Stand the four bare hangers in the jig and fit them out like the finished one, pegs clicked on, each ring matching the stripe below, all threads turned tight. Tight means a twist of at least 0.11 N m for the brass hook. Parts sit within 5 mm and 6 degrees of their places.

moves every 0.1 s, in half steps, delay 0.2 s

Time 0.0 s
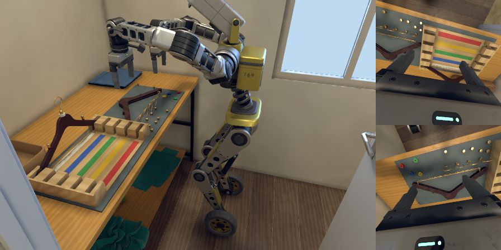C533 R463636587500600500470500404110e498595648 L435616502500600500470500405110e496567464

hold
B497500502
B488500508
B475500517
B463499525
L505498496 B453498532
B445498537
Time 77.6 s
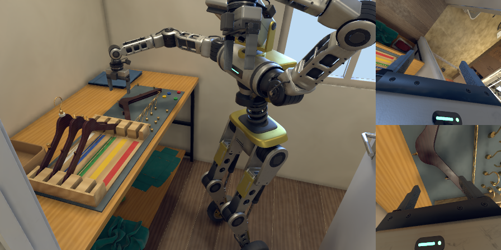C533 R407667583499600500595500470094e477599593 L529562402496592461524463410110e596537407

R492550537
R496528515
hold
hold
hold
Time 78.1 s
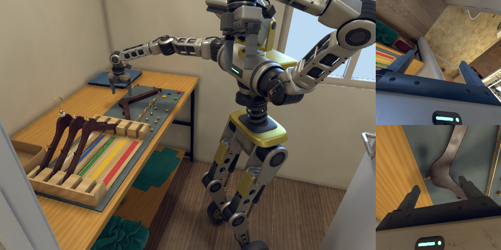C533 R405679595500600500596500470094e475605590 L529562402496592461524463410110e597537407

R498528506
R498554509
R499558504
R499546502
R500528500
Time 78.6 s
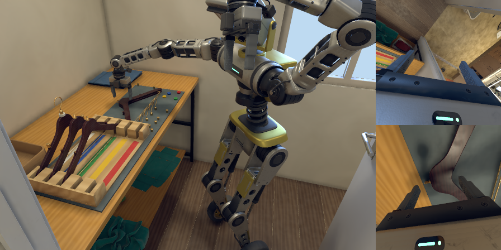C533 R405689597500600500595500470094e473611585 L529562402496592461524463410110e596537407

R499510502500500500460
R497500500500500500460
R498500499500500500460
R501500498500500500490
R500496500500500500490
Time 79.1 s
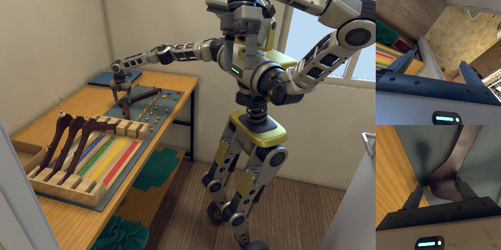C533 R405691597500600500596500470078e472614582 L529562402496592461524463410110e596537407

R499478504500500500490
R498454506
R498424503
R497398498
R499386474e513432532
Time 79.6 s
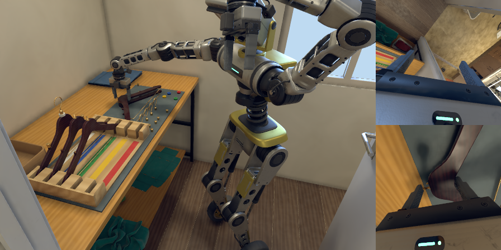C533 R404679597500600500596501470078e473608587 L529562402496592461524463410110e596537407

R504388448
R509400424
R512412411
R513422400
R513430392500500500500
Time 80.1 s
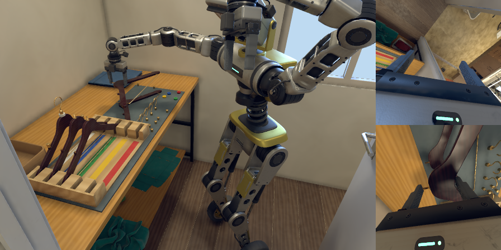C533 R405654582499600500595501470078e477594593 L529562402496592461524463410110e597537407

R513436390502500507500e493464482
R511442388505500516500
R507448388510500533500
R503452387514500548500
R501454388515500556500
